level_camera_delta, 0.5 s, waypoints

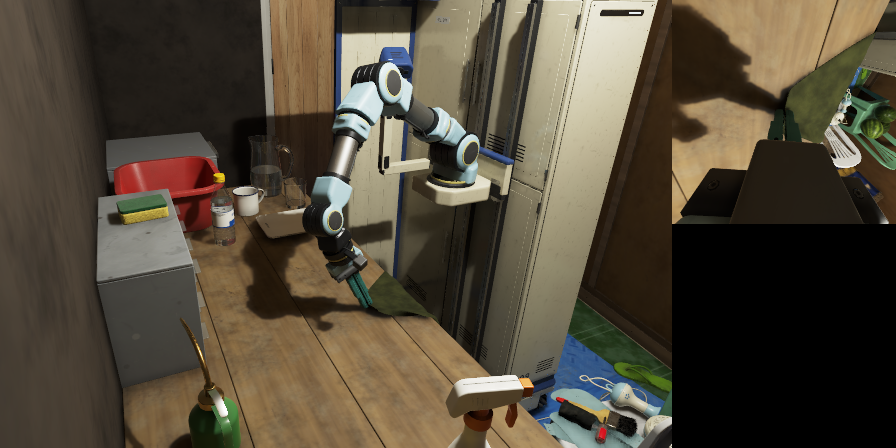R 77 655 951, 41 91 7, 79 -40 46, 3. Camera 676, 0 43 90, 100 -1 0

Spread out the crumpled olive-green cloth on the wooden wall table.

R500500500500500500502
